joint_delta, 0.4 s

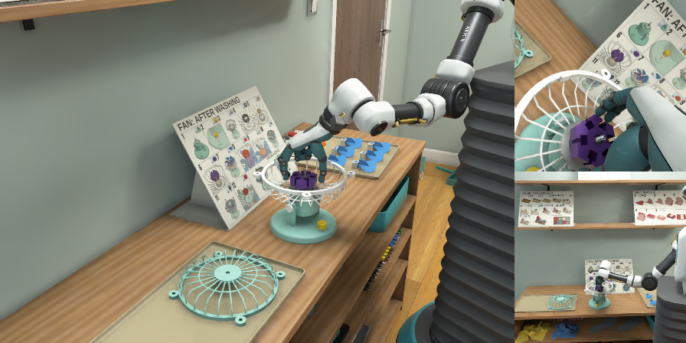R joints 29 -4 69 -35 -78 58, 572 -280 144, 0 0 -100, 57 -82 0, 71, tips 15 4 124, 24 89 126, 6 89 126, -10 40 61, -22 40 55. Torso joints 455. Base. Camera 1295 485 627, -55 -73 -41, -79 61 -2

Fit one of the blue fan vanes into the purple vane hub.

R509498534503465477499t500500500i500500500m500501500r500500503l501499505 B500500500
